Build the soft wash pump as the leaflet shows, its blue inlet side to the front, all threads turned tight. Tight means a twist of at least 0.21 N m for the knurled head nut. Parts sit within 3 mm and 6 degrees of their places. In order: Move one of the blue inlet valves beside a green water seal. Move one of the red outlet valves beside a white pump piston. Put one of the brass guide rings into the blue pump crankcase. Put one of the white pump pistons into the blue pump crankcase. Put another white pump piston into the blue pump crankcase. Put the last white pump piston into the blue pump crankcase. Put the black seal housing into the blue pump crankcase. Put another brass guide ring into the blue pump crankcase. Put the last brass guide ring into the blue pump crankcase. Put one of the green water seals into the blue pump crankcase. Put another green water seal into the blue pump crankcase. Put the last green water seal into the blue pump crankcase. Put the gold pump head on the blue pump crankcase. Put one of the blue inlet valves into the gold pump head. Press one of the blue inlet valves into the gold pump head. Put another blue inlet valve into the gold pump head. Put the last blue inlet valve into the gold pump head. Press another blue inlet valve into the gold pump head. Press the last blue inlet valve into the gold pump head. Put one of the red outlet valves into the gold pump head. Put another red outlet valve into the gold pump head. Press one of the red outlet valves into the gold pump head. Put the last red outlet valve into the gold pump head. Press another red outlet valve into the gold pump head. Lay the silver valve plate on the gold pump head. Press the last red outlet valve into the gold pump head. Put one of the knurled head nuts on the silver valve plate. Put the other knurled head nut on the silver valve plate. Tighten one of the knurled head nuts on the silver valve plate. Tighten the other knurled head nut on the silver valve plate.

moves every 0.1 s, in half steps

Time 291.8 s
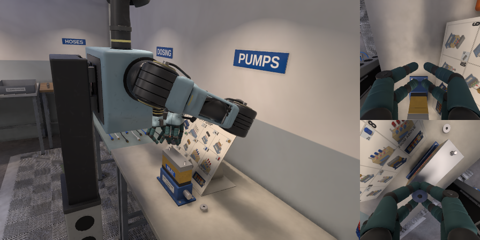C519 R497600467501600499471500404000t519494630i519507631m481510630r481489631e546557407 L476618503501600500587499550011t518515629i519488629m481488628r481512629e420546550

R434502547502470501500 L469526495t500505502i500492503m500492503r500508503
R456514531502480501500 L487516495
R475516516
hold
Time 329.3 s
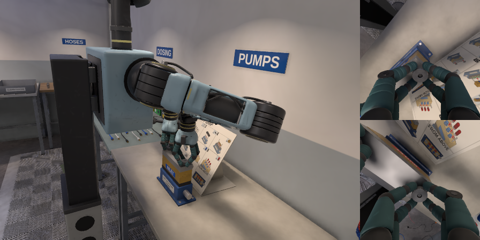C519 R511610442500600500597500474008t518488631i519512631m481512631r481487631e554549380 L494610471500600500517500598008t519512631i519488631m481488631r481513631e459557539

R498502499500570500500t500504498i500492497m500492496r500509496 L500502500500568500500t500493497i500511496m500511496r500489496
R498502499500616500500t500508496i500487494m500486493r500514493 L499502497500614500500i500511495m500511495
R500502500500634500500t500509496i500487494m500486493r500514493 L499502497500630500500t500494498i500510496m500511496r500490496
R500502500500640500500t500508497m500487495 L498502499500634500500t500494497i500511495m500511495r500490495e519454508
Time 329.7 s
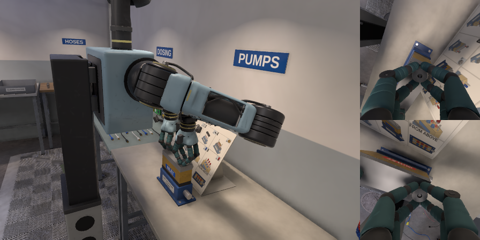C519 R511610442500600500573500432001t519490629i519507629m481508629r481492629e553552379 L494610471500600500561500579001t519508630i519491630m481492630r481509630e460555540

R500502500501640498500 L498502499500636500500t500493497i500512494m500512494r500488494
R500502500501640498500i500489495r500512494 L500502500500636500500
R500502500501640498500e496510495 L500500500500636500500
R500502500500640500500 L500500500500636500500
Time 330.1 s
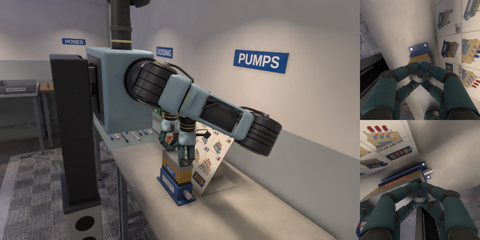C519 R511610442500600500502500400000t519491629i519507629m481507629r481492629e551557377 L494610471500600500599500514000t519507629i519492629m481493629r481508629e462550540

R500500500500640500500 L500500500500636500500
R500502500500640500500 L500500500500636500500
R500502500500640500500 L500500500500636500500
R500502500500640500500 L500500500500636500500e512452504
